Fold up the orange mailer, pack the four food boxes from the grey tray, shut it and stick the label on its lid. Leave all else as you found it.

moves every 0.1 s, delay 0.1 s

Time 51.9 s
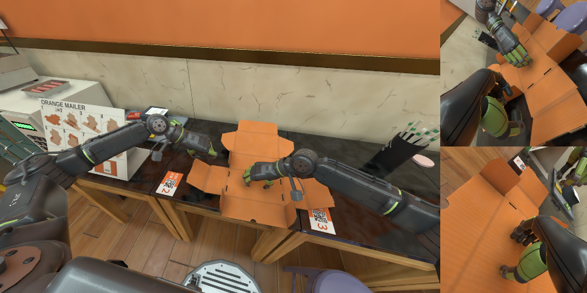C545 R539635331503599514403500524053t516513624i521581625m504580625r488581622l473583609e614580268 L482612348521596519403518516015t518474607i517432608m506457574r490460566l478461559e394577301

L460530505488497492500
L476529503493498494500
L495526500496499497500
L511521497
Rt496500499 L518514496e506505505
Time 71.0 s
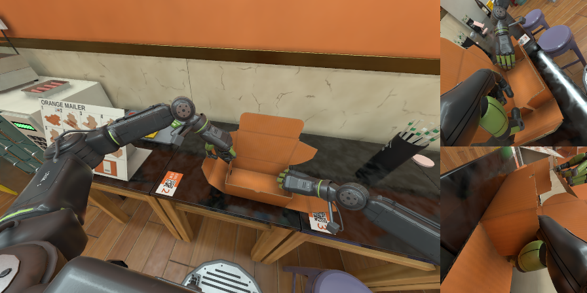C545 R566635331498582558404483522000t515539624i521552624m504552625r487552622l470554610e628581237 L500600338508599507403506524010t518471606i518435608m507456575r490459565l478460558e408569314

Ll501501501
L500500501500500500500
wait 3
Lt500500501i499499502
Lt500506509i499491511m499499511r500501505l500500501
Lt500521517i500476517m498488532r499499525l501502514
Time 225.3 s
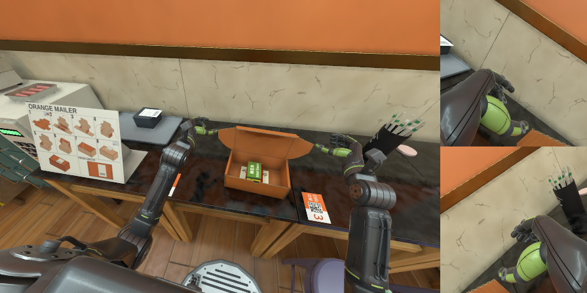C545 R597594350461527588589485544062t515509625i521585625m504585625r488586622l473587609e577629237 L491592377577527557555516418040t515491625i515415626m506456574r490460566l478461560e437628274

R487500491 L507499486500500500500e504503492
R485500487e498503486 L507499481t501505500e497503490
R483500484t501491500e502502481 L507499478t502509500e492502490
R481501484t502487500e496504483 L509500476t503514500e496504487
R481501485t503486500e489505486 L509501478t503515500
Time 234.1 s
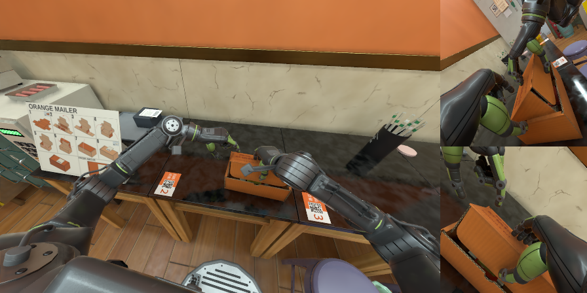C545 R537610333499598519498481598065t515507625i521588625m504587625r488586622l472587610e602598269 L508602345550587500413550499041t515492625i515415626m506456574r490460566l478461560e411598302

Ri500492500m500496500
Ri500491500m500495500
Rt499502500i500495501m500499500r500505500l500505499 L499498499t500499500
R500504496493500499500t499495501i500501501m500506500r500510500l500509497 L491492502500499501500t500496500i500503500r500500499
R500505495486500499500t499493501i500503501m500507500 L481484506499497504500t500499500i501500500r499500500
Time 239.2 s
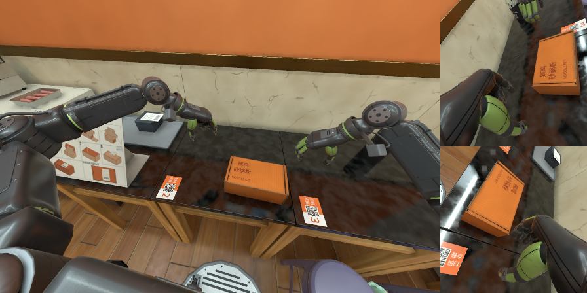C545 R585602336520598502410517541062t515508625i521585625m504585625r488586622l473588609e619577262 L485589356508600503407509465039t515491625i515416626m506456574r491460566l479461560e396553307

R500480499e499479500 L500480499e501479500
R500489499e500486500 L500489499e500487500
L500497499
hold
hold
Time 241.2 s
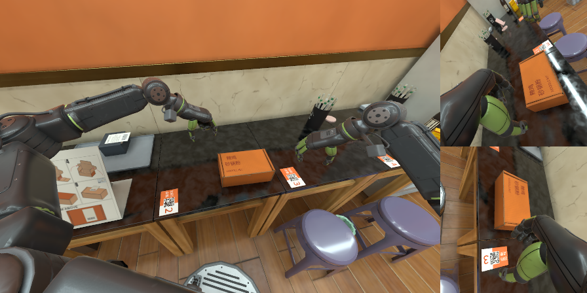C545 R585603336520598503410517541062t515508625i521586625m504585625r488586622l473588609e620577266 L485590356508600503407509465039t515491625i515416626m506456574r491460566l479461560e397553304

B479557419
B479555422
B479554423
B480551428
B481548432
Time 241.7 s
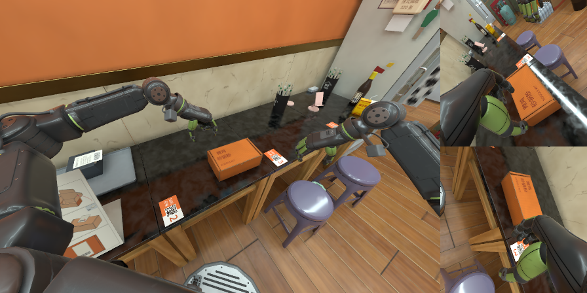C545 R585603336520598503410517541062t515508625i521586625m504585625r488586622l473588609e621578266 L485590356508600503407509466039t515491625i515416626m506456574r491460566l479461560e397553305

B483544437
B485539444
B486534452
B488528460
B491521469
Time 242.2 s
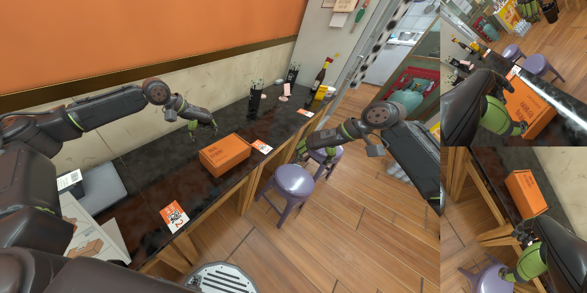C545 R585603336520598503410517541062t515508625i521586625m504585625r488586622l473588609e619578262 L486590356508600503407509465039t515491625i515416626m506456574r491460566l479461560e397553307

B493515478
B496508488
hold
hold
hold
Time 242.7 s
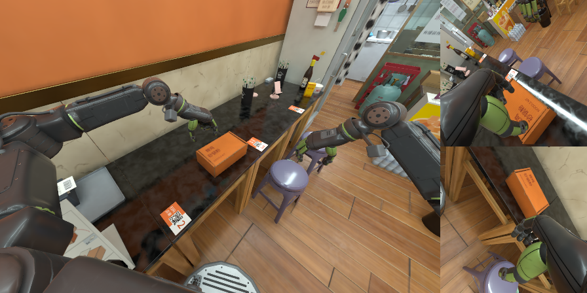C545 R585603336520598503410517541062t515508625i521586625m504585625r488586622l473588609e619577262 L486590356508600503407509465039t515491625i515416626m506456574r491460566l479461560e397553307

hold
hold
hold
hold
hold
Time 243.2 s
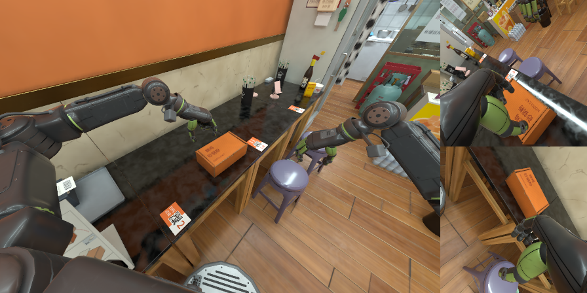C545 R585603336520598503410517541062t515508625i521586625m504585625r488586622l473588609e619577262 L485590356508600503407509465039t515491625i515416626m506456574r491460566l479461560e396553307

L484503498499498501500
L465506497499497502500
L448509496498495503500
L438512495497494504500
L435513495497494504500
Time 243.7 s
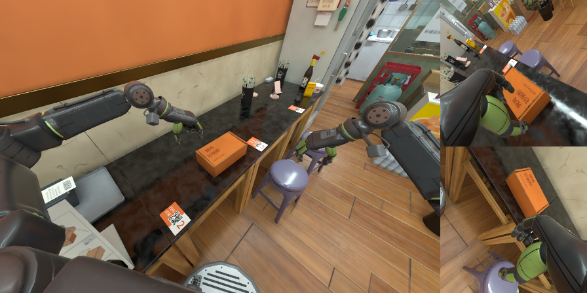C545 R585603336520598503410517541062t515508625i521586625m504585625r488586622l473588609e619577262 L468593355505600501409505460039t515491625i515416626m506456574r491460566l479461560e389554299

L436514495497494505500
L436513496497494505500
L435513495497494505500
L436513495497494505500
L436513495497494504500
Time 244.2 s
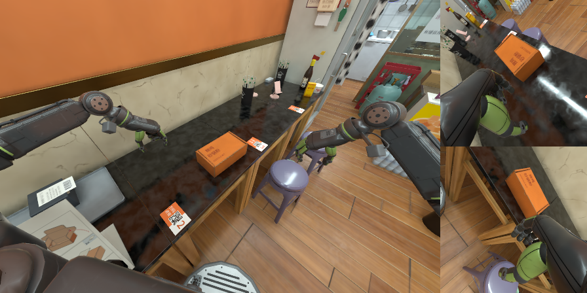C545 R585603336520598503410517541062t515508625i521586625m504585625r488586622l473588609e619577262 L429602352496600495414494449039t515491625i515416626m506456574r491460566l479461560e375555278

L436512493497494504500
L436512492498494505500
L436511490498494505500
L436511488497494505500
L437510485497494504500
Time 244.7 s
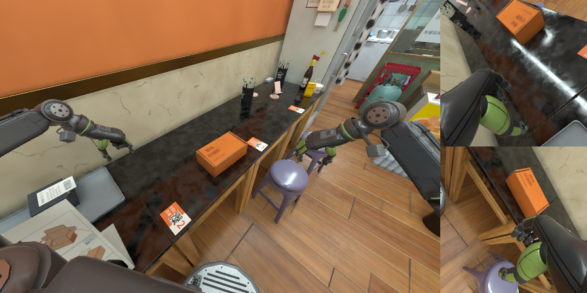C545 R585603336520598503410517541062t515508625i521586625m504585625r488586622l473588609e619577262 L397608348490599490421486440039t515491625i515416626m506456574r491460566l479461560e372554268

L438510483498494504500
Re500499500 L438509481498495505500e498502489
L438509479497495504500
L438507478498495504500
L441508477498495504500
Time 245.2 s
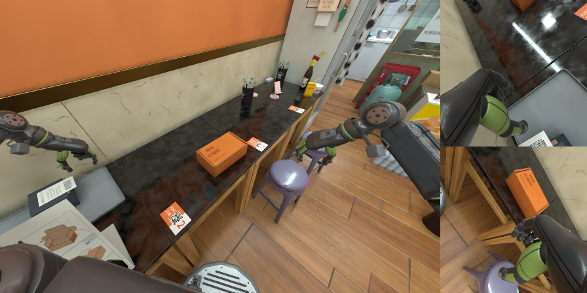C545 R585603336520598503410517541062t515508625i521586625m504585625r488586622l473588609e619577262 L363614339485598484429479433039t515491625i515416626m506456574r491460566l479461560e370554262

L454505481498496503500
L469503487498498503500
L485501494499499502500
hold
hold
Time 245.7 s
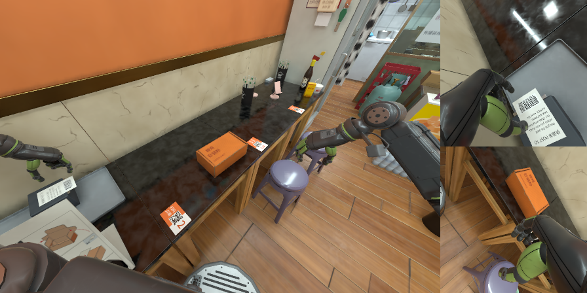C545 R586603336520598503410517541062t515508625i521586625m504585625r488586622l473588609e619577262 L344617332483597481433474430039t515491625i515416626m506456574r491460566l479461560e371554263

hold
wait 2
L501498499
L502497498
hold
L501498499
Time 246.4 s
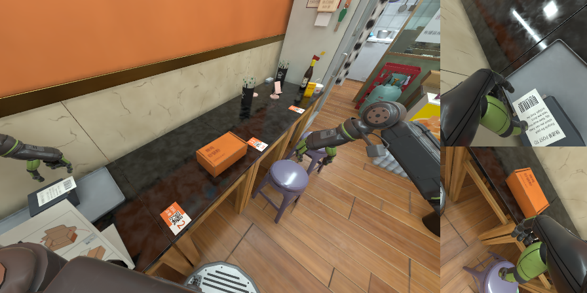C545 R585603336520598502410517541062t515508625i521586625m504585625r488586622l473588609e619577262 L344617331482597481433474431039t515491625i515416626m506456574r491460566l479461560e371554263

hold
hold
L501519498
L500537498
L499537498
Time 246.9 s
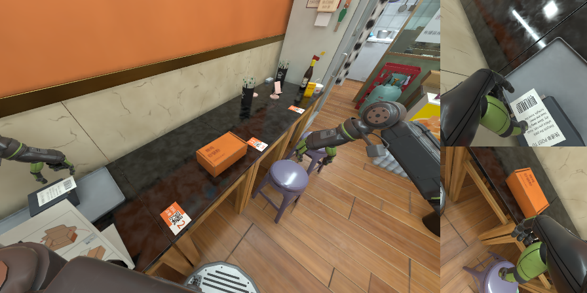C545 R585603336520598503410517541062t515508625i521586625m504585625r488586622l473588609e619577262 L344623332482597481433474431039t515491625i515416626m506456574r491460566l479461560e371555264

L500525499
L500513497
L499504496t500496500i500504500
L497499495
L496497494t500496500
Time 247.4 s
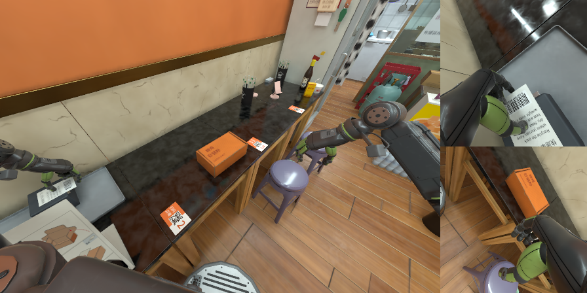C545 R585603336520598503410517541062t515508625i521586625m504585625r488586622l473588609e619577262 L343633331482597481433474430037t515489625i515418626m506456574r491460566l479461560e372556267

L497495495t500496500i500505500
L499492497i500505500
L500491498t500497500i500505500
L499491497t500496500i500506500
L499492497t500496500i500506500
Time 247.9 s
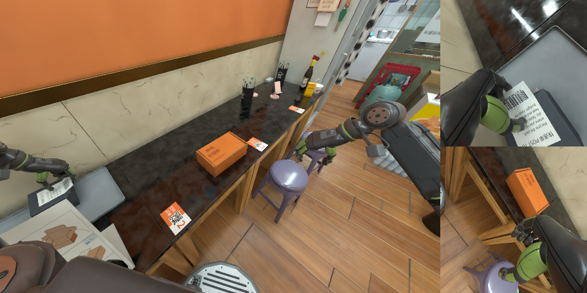C545 R585603336520598503410517541062t515508625i521586625m504585625r488586622l473588609e619577262 L342630329482597481433474430029t515484625i515424626m506456574r491460566l479461560e371556265

L499492498t500496500i500507500
L500493498t500495500i500507500
L500495498t500495500i500507500
L501496498t500495500i500507500
L501497499t500495500i500507500
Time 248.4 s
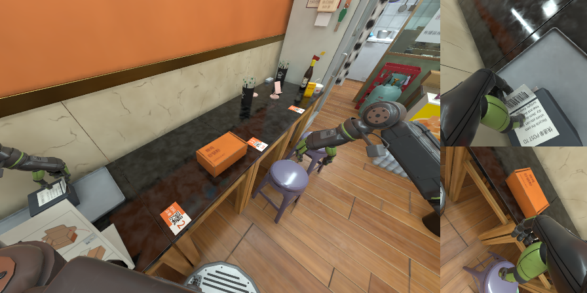C545 R585603336520598503410517541062t515508625i521586625m504585625r488586622l473588609e619577262 L341628329482597481433474430017t515477625i515435626m506456574r491460566l479461560e371555264

L501497500t500495500i501507500
L501498500t500494500i501507500
L502499500t500494500i501507500
L503499500t500494499i501507499
L503499501t500494500i501506499
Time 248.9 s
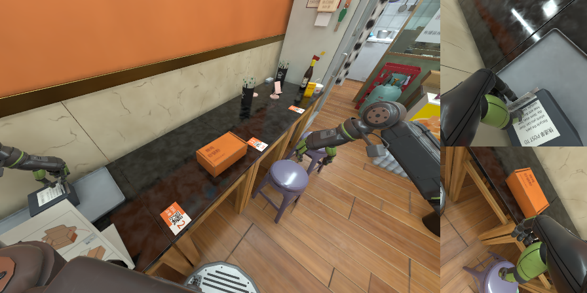C545 R585603336520598503410517541062t515508625i521586625m504585625r488586622l473588609e619577262 L342627329482597481433474430004t515469625i516444627m506456574r491460566l479461560e371555264

L502499501t500495500
Lt500496500
L501497499t500495500
L500487497t500494500
L498476496t500498500
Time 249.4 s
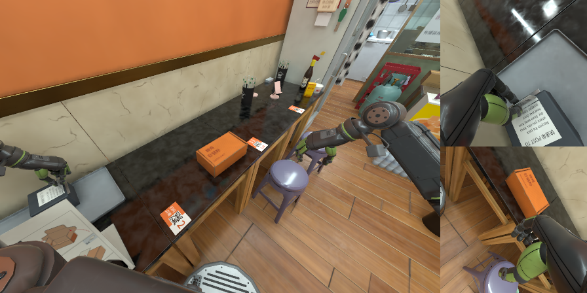C545 R585603336520598502410517541062t515508625i521586625m504585625r488586622l473588609e619577262 L342627330482597481433474430000t515463625i517448626m506456574r491460566l479461560e371555264

L495471493t501492497i502510497m500500499r500500499l500500499
L492470490t502485494i503518493m500500497r500500497l500500497
L492469489t502479491i504522490
L491469489m500500497r500500497
L492466490t503477491i504521490m500500497r500500497l501499498
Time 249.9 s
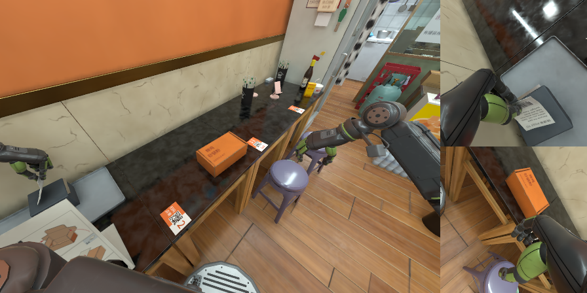C545 R585603336520598503410517541062t515508625i521586625m504585625r488586622l473588609e619577262 L338611325482597481433474430000t515461624i517451625m506456571r491460563l479461557e370553260

L493465491m500500497l501499498
L496476494500499500500m500500497r499500497l501499498
L500491497t503478491m500500497r499500497l500500498
hold
Lm500500497r500499497l500500498
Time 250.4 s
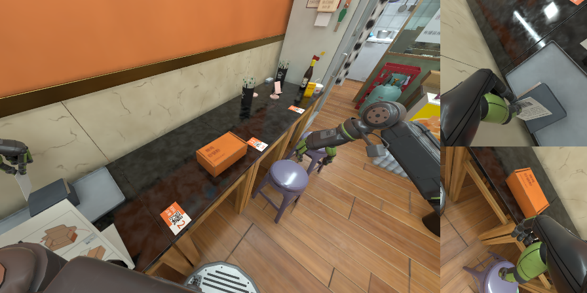C545 R585603336520598503410517541062t515508625i521586625m504585625r488586622l473588609e619577262 L336600323482597481434474430000t515460624i517451625m506456567r490460559l479460554e370553259

L503499500500501500500
L516497507500505502500
L531495515499510504500t504478491m500499498r500499499l500499499
L546494522498514505500
L556495526498516506500
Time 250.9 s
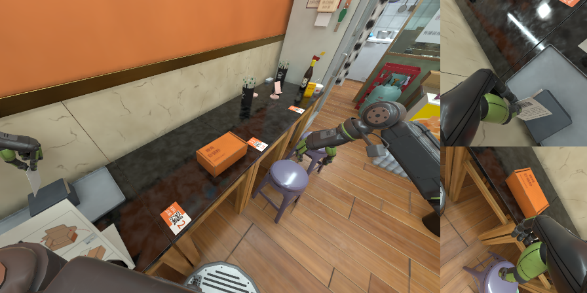C545 R586603336520598503410517541062t515508625i521586625m504585625r488586622l473588609e619577262 L344599327476596482428471437000t515460624i517451625m506456563r490459557l478459552e370552258

L560495527498517507500r500498499l500499499
L562495525498518506500
L563495522498518506500
L563496520499517506500
L563497517499517506500
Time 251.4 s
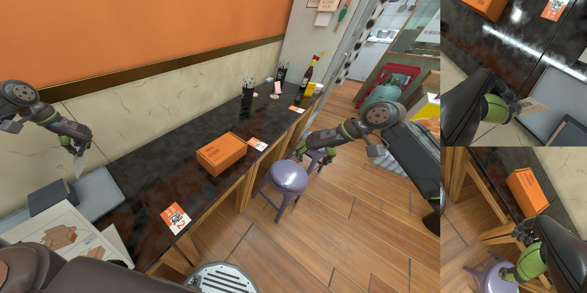C545 R585603336520598502410517541062t515508625i521586625m504585625r488586622l473588609e619577262 L380597343458590490416457468000t515460624i517451625m506455563r490457556l478458551e373554270

L564498515498517506500
Re500500500 L565498513498516506500e516501537
L566499512498516506500e519499538
L565498511499516506500
L565500510498516506500
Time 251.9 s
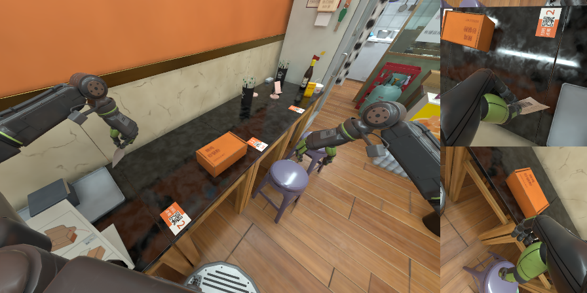C545 R585603336520598503410517541062t515508625i521586625m504585625r488586622l473588609e619577262 L411597350447585501415447493000t515460624i517451625m506455563r490457556l478458551e379555286

L565499509498516506500
L563499509498516505500
L549499507499512504500e533498532
L533499504500508503500e524496521
L517499501500504501500
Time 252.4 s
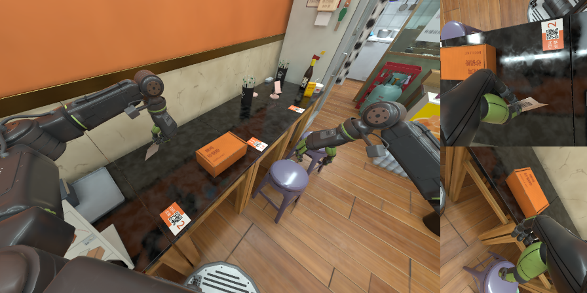C545 R585603336520598502410517541062t515508625i521586625m504585625r488586622l473588609e619577261 L441597356440579513423439517000t515460624i517451625m506455563r490457556l478458551e396555307

hold
L499499499500500500500
hold
B500499501
B504496507
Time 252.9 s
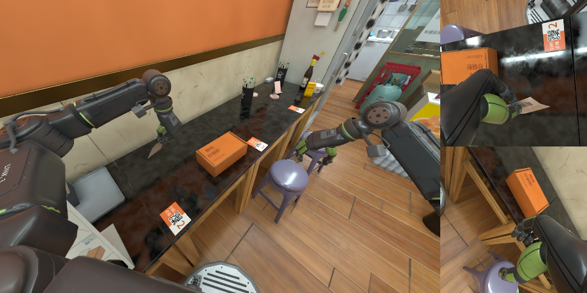C545 R585603336520598503410517541062t515508625i521586625m504585625r488586622l473588609e619577262 L444596356440579514424438519000t515460624i517451625m506455563r490457556l478458551e400555310

B511489519
B519481533
B527473545
Lt505478491 B534468555
B539463564
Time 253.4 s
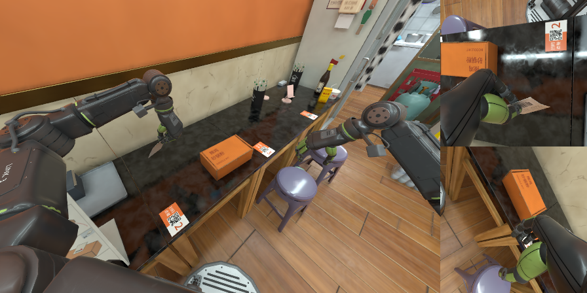C545 R586603336520598503410517541062t515508625i521586625m504585625r488586622l473588609e618577259 L444596357440579515423438519000t515460624i517451625m506455563r490457556l478458551e401555311

B543460571
B545459574
B545459574
B543459572
B541462568
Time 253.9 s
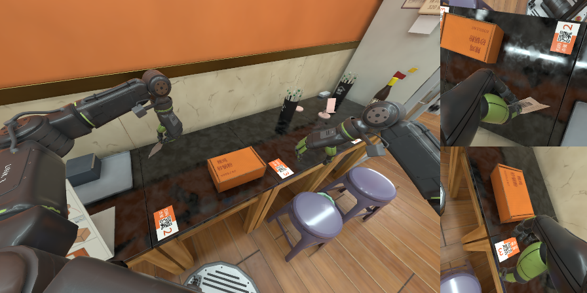C545 R585603336520598502410517541062t515508625i521586625m504585625r488586622l473588609e616577257 L444596356440579514424438519000t515460624i517451625m506455563r490457556l478458551e399555311

B536466560
B530471550
B523477540
B516485527
B507493513
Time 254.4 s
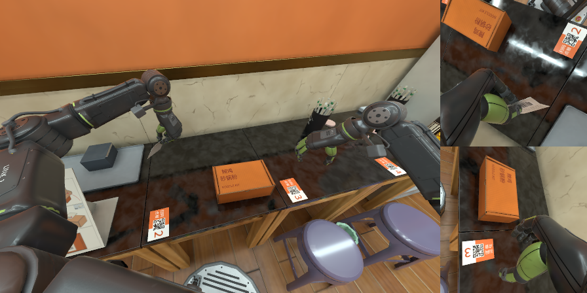C545 R584603335519598502410517541062t515508625i521586625m504585625r488586622l473588609e618577261 L443596356440579514424438519000t515460624i517451625m506455563r490457556l478458551e398555308

hold
L498499498
hold
hold
hold
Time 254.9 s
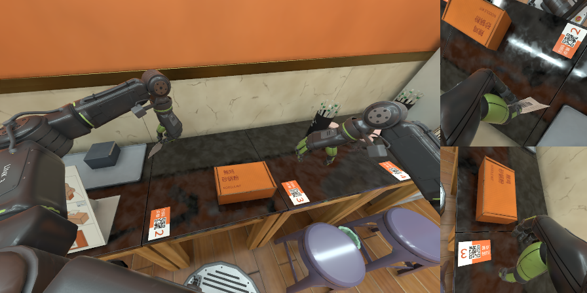C545 R585603336520598503410517541062t515508625i521586625m504585625r488586622l473588609e619577262 L444596356440579515423438519000t515460624i517451625m506455563r490457556l478458551e400555310

Lt506477491i504520491
hold
hold
hold
R491508510500494500500 L516499494502505501500
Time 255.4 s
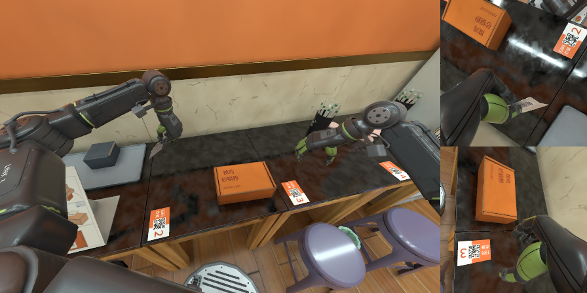C545 R585603336520598503410517541062t515508625i521586625m504585625r488586622l473588609e619577262 L444596356440579514424438519000t515460625i517451625m506455563r490457556l478458551e400555310

R482518522500487500500 L534499488504510501500
R475527533500480499500 L549500483506514502500
R471531537500477499500 L557500480507517502500
R474526531500481500500 L561500478507519502500e537498520
R482517521501487500500 L561499477507519503500e541496520
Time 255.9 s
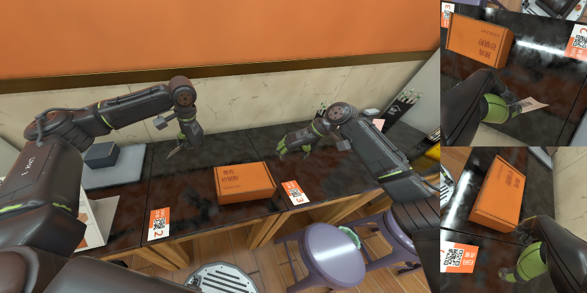C545 R572617352518598507402517509062t515508625i521586625m504585625r488586622l473588609e603579279 L470597348445574539433433532000t515460625i517451625m506455563r490457556l478458551e413555317

R492508509502493500500 L561498476507518503500e548497519
R498502501 L562499477507518502500e551497516
L562500478507519502500e553498513
L561500478508519502500e555497508
Re499500502 L560504479508519502500e556497504
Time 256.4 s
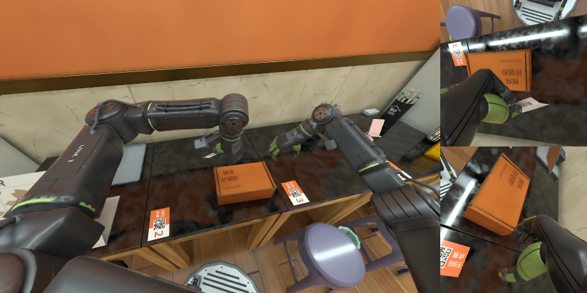C545 R570620355517598510402517503062t515508625i521586625m504585625r488586622l473588609e599580281 L501597339457565563448425542000t515460625i517451625m506455563r490457556l478458551e435554325

L558509480507520502500
L555517484508521502500
L546531488508520502500
L530532494506516501500
L514527499504511501500
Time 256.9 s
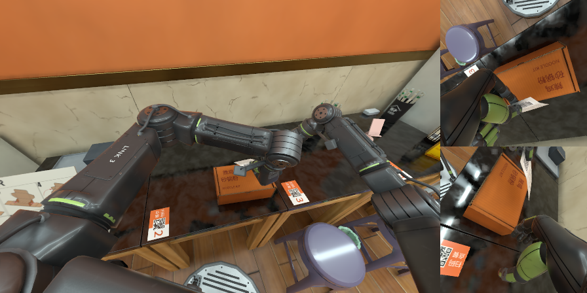C545 R570619355517598510401517503062t515508625i521586625m504585625r488586622l473588609e599579281 L531606332481553583468417546000t515460625i517451625m506455563r490457556l478458551e463555324

L503516501502506500500
hold
hold
L499499499
hold
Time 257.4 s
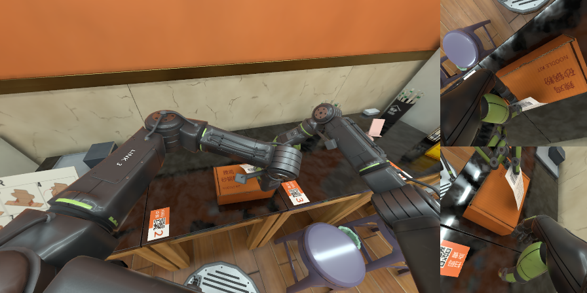C545 R570619355517598510401517503062t515508625i521586625m504585625r488586622l473588609e599579281 L533612332487550585472415546000t515460625i517451625m506455563r490457556l478458551e466559323

hold
L498499499
L497499499
hold
hold
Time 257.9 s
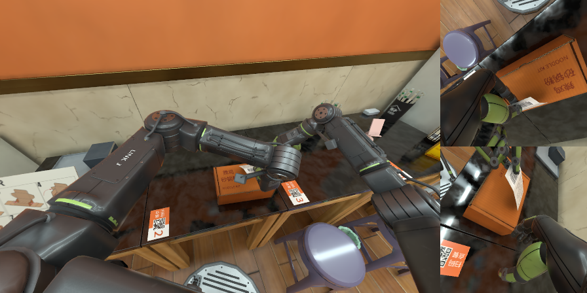C545 R570619355517598510401517503062t515508625i521586625m504585625r488586622l473588609e599579281 L533612332487550585472416546000t515460625i517451625m506455563r490457556l478458551e465559323

hold
R480500497 L495506505500502499500
R461503494 L492511510500504498500
R447506492 L493512508
R442509491 L496509502
R451514491 L499507496
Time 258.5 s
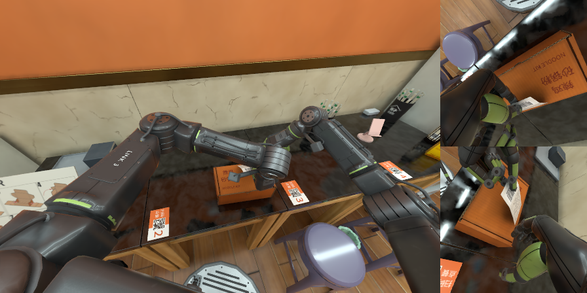C545 R556621353517598510402517503062t515508625i521586625m504585625r488586622l473588609e595582283 L531616335491551586472416547000t515460625i517451625m506455563r490457556l478458551e461561324

R466516493 L501507492t506477490i504519491
R482514496 L502509491
R494511498 L501511492
R499508499 L500508495
R500505500 Lt505483493i503515493
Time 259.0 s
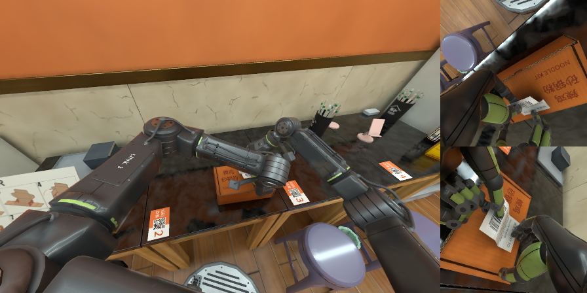C545 R540629351518598510402517503062t515508625i521585625m504585625r488586622l473588609e589588284 L532622332491551586472416547000t515460624i517451625m506455563r490457556l478458551e463565324

R501504500 Lt502494498i501505498
Ri500501501 Lt500501500i500499500
Lt500504500i500498500
Ri500502501 Lt500506500i499496500
R501504499 Lt500515500i498484500m500500502r500502504l500502503
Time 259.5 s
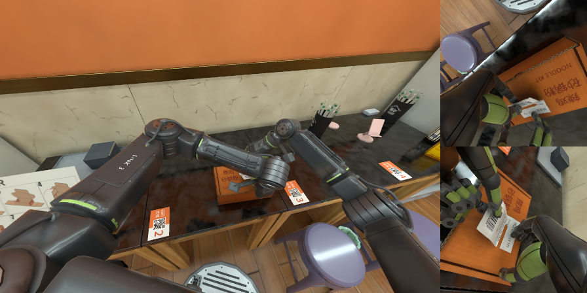C545 R540629351516598510401516503061t515508625i521584625m504585625r488586622l473588609e589588284 L532623332491551586472416547000t515461624i517448625m506455563r490457556l478458551e463565324

Lt500510500i498482499m500501507r500501504l500501503
Ri499503500 Lt500505500i498482499m500501505r500502507l501502506
Ri499504500 Li499489499m500503505r500500504l501501502
Ri499505500 Lm500502504r499500504l501502503
Li499499500m500500505r500500502l501501503
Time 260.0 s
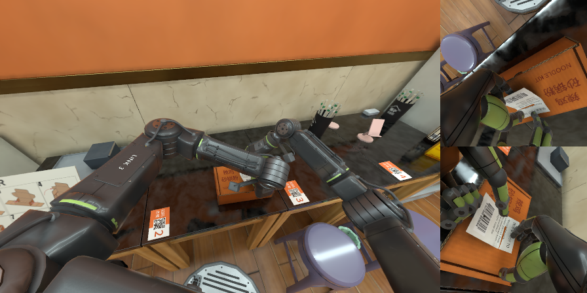C545 R540629351516598510401516503061t515508625i521583625m504585625r488586622l473588609e589589284 L532622332491551586472416547014t515472624i515429624m506457569r490459562l479460556e463565324

Ri500505500 Li499501500r500500502l500500504
Ri500506500 Li499503501r500500502l500500502
Li500504501m500499501r500501501l500500501
Li500504501r500501501
Ri500506500 Li500504500
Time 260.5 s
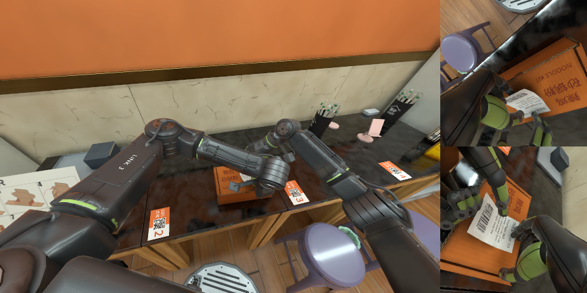C545 R540629351516598510401516503061t515508625i521584625m504585625r488586622l473588609e589589284 L532622332491551586472416547013t515472624i514430625m506457573r490459565l479461559e463565324

Ri500506500 Li500504500
Li500504500
Ri500507500 L499499499
L499497493i500503500
L500494485
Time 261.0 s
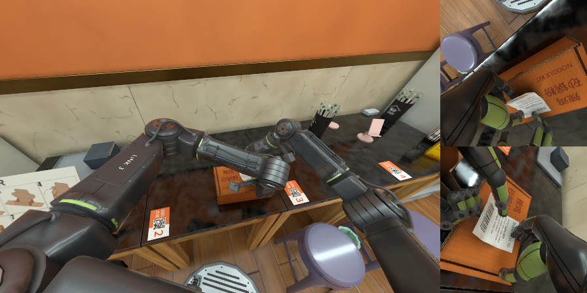C545 R540629351516598510401516503061t515508625i521584625m504585625r488586622l473588609e589589284 L532622332491551586472416547011t515472624i515434626m506456574r490460566l479461560e463565324

L502489478i500501500
L503487475
L501491483i500499500
Ri500507500 L500496494
hold
